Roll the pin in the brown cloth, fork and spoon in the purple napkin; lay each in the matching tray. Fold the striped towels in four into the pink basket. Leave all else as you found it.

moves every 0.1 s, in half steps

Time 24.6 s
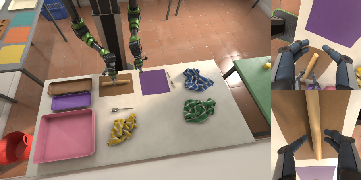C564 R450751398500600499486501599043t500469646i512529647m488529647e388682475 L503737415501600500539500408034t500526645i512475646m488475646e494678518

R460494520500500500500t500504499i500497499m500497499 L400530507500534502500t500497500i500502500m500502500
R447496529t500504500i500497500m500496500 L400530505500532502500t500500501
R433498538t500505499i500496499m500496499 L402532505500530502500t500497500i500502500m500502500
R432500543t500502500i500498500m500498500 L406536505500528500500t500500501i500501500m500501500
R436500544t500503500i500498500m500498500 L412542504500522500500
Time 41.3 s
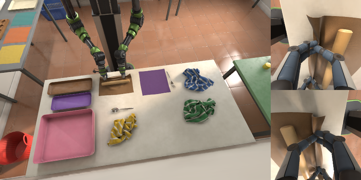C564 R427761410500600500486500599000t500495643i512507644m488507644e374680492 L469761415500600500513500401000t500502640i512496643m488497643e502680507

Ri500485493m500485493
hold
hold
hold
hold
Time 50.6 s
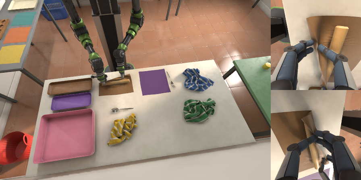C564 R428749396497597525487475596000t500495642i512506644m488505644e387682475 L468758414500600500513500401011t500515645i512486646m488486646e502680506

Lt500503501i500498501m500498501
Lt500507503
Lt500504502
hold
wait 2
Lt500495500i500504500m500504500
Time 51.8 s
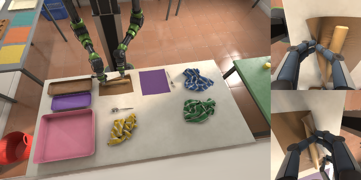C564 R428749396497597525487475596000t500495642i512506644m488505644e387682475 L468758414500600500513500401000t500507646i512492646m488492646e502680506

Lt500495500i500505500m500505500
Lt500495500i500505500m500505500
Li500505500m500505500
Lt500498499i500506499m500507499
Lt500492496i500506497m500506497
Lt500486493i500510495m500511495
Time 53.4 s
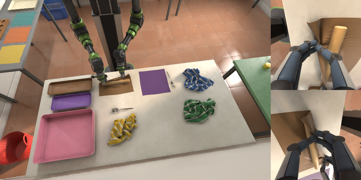C564 R428749396497597525487475596000t500495642i512506644m488505644e387682475 L468757413500600501513501401000t500505646i512495647m488495648e502680506

L501480486504500502500
L502480484506500501500
L504480482508502501500
L504482480510502501500
L504484478514500501500
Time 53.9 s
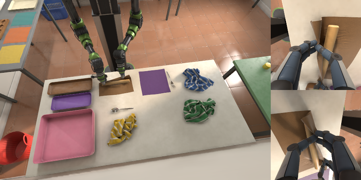C564 R428749396497597525487475596000t500495642i512506644m488505644e387682475 L468753410499600505513505401000t500505646i512495647m488495648e500681503

L504486476516500500500
L504490476516500502500
L504492476516500502500
L504494478516500502500
L504496480516500502500
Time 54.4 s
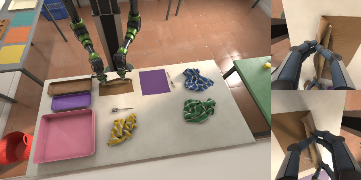C564 R428749396497597525487475596000t500495642i512506644m488505644e387682475 L469751405497598517513517402000t500505646i512495647m488495648e496682494

L504498484514500501500
L503498488510500501500
hold
hold
hold
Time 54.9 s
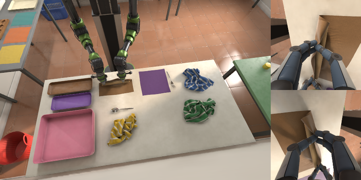C564 R428749396497597525487475596000t500495642i512506644m488505644e387682475 L470751402496597524512524404000t500505646i512495647m488495648e494681488

hold
R500500498502500500500 L502498498502500500500
R501500494504500502500 L501500494504500500500
R503502486508500501500 L503500488508500501500
R504504482510500501500 L502500484512498501500
R504506478512500501500 L504500482514498503500
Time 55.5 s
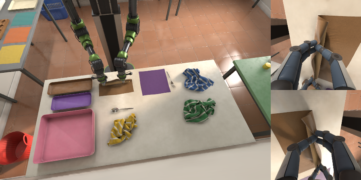C564 R429750394496596528488471595000t500495642i512506644m488505644e389681471 L470751401496596528513528405000t500505646i512495647m488495648e493681484

R504506478514498503500 L504502480514500503500
R504506476514498503500 L502502480514500503500
R504506478514500503500 L502502480514500501500
R502508478514500501500 L504504480514500501500
R502510478514500501500 L502506480514500503500i500513494
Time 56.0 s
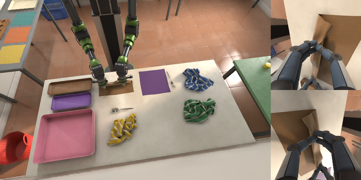C564 R429751389495592538488461591000t500495642i512506644m488505644e393680461 L471752396495592538513539409000t500505646i512495647m488495648e491680474

R502510478514500501500 L502506482514500503500
R504510480512500503500 L502508482514500503500
R502508484510500503500 L503506486510500501500
R503506490508500501500 L503504490508500501500
R501502494 L502502496
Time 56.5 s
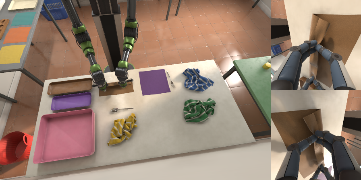C564 R430754385493588547488453587000t500495642i512506644m488505644e397677452 L471753392493588547512547413000t500505646i512495647m488495648e490677465

hold
hold
hold
hold
R500500502
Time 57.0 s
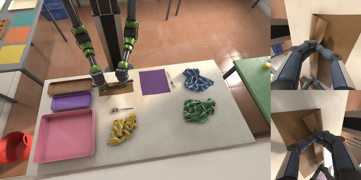C564 R430754385494588547488452587000t500495642i512506644m488505644e397677451 L471753392493588548512548413000t500505646i512495647m488495648e490677464

R500502500 L500502502
Rt500512494i500490496m500491496 L500504500t500488493i500508495m500509495
R500502498t500499500i500500501m500501500 Lt500496497i500503498m500504498
Rt500491503i500506502m500507502 L500504500500500498500t500509499i500492500m500492499
R500500496t500488503i500509502m500510502 L500502498t500504499i500497500m500498499
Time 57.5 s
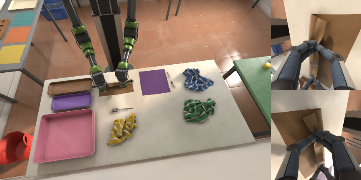C564 R430754384494588548488452587000t500491643i512509645m488508645e398677450 L471754392493588548512548413000t500508645i512493646m488493646e489677463

R500498496498500500500t500487503i500511502m500511502 L500500496t500512500i500488500m500488500
R501496494496500500500t500493501i500506501m500507501 L499496494496500498500t500504500i500496500m500493500
R501490494492500499500t500496501i500504501m500505501 L499492494492500499500t500508500i500491500m500489500
R504486496488500499500t500498500i500502500m500502500 L500486496486500499500i500495500m500495500
R504482502484500498500 L500482500484500498500
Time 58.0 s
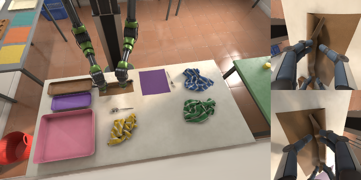C564 R430753383494590544488455589019t500481646i512517647m488518647e397677451 L471753390494589544512545411017t500517645i512484646m488482646e489677464

R505480506482500498500 L500480502482500498500
R503480510482500498500 L501482506482500498500
R503480510482500498500 L501482506482500498500
R503484512484500498500 L501486508484500498500
R503486510488500499500 L501488506488500497500
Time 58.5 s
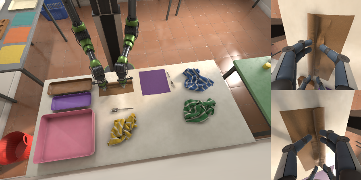C564 R431749384495595531487469594020t500481645i512518647m488518646e394680460 L471749391496595531513531406020t500519645i512482646m488482646e491680473

hold
R500496504
hold
hold
hold
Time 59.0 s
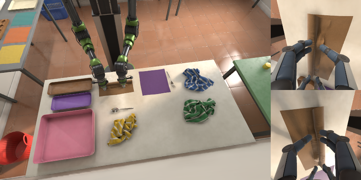C564 R431749384495595529487470595020t500481645i512518647m488518646e393680462 L471749391497596529513530405020t500519645i512482646m488482646e491680475

hold
R498498502
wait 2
R499498508496500498500t500501500 L501498508496500500500t500498500i500501500m500501500
R499498514492500499500i500499500 L500498516492500501500t500495498i500504499m500503499
R500500526488500497500t500504499i500497499m500498499 L499498528488500499500t500499500i500501500m500501500
R501500534484502498500t500501500i500498500m500498500 L497498536484500498500t500496499i500504499m500503499
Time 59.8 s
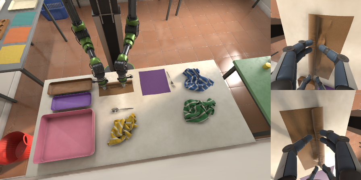C564 R431749386496596526487474596019t500482645i512517647m488518646e392681465 L471749392496596526513526404015t500516644i512484646m488483646e492681479

R500500538480502496500t500503499i500497499 L498500542480502498500t500501500i500500501m500499500
R498500540478500496500t500500501i500500501 L498500542478500498500t500497499i500503499m500503499
R498500538478500496500 L498502540478500498500t500502501i500499501m500500501
R497502536478500496500i500501500 L498502538478500498500
R497508532480500498500 L495508535480500498500
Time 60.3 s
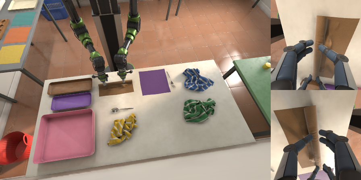C564 R431749393499599511487489599016t500483646i512516647m488516646e385682478 L471749401498599511513511402015t500516645i512485647m488484646e496682493

R497514530482500498500 L495512531482500498500i500499500
R498516524486500497500 L496516524484500498500
R498514518488500497500 L498514518488500499500
R499510510 L499510510
hold
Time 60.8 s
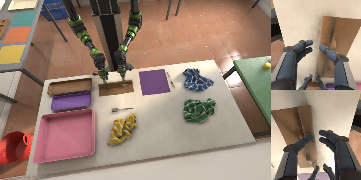C564 R431752398500600500487500599016t500483646i512516646m488516646e380681485 L470752405499600500513500401016t500517645i512484647m488484647e499681501

L500502502
hold
hold
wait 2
R500500502 L500500502
R500502502 L500502502
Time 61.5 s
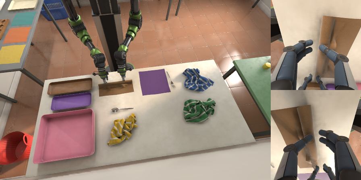C564 R431752398500600500487500599016t500483646i512516646m488516646e380681485 L470752405499600500514500401016t500517645i512484647m488484647e499681502

hold
R500502498 L500502500
R501500494 L499502494
R501500490 L501502490
R501500488t500499499 L501500488
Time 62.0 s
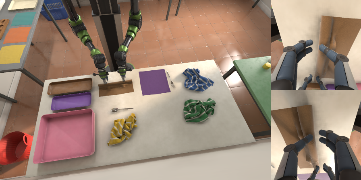C564 R431753397500600500487500599015t500484646i512516646m488516646e381681484 L471753404499600500513500401016t500517645i512484647m488484647e498681501

R501500486 L503500488
R501500488 L503500488
R503500488t500498500 L503500488t500501501
R503500488 L501500488
R503502486t500498501 L501500486
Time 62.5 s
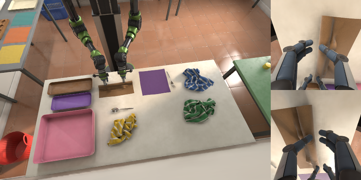C564 R431753394500600500487500599016t500483645i512516646m488516646e382681482 L471753401499600500513500401016t500517645i512484647m488484647e497681498

R501502486t500499501 L501502486
R501502488 L503502486t500502500
R501502488 L503502488
R503502488 L503500488
R503500486t500499501 L501500488
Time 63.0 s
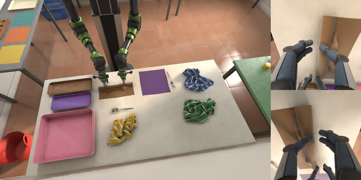C564 R432753391500600500487500599016t500483645i512516646m488516646e384682480 L471753398499600500514500401017t500518645i512484647m488484647e496681496

R501502486 L501502486
R501502488 L501502486
R501504488 L503502486
R503502488 L503502488
R503502486 L503502488
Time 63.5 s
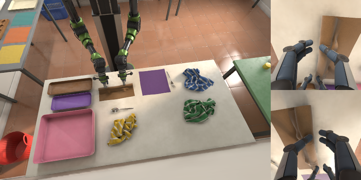C564 R432754388500600500487500599016t500483646i512516646m488516646e385682477 L472754395499600500513500401017t500518645i512484647m488484647e495682493

R503502486 L501502488
R501502488t500499500 L501502486t500501501
R501500488 L501500486
R503498486 L503500488
R503498486 L503498488
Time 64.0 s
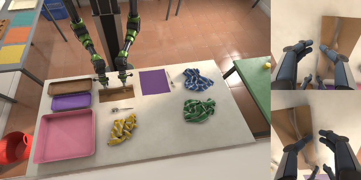C564 R432754384500600500487500599017t500482646i512516646m488516646e387682475 L472754392499600500514500401017t500518646i512484647m488484647e495682490

R503500486 L503498488
R501500488 L501500486
R501500488 L501500488
R501502488 L501502488t500499500
R503502486 L503502488
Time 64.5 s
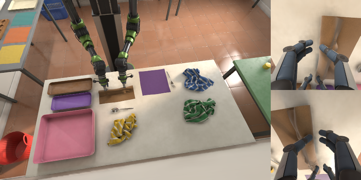C564 R433754381500600500487500599017t500482646i512516646m488516646e388681472 L473754389499600500513500401017t500518646i512484647m488484647e494681488

R503502486 L503502486
R503500488 L503500486
R501502488 L501500486t500501499
R501502488 L501502488
R501504488 L501504488
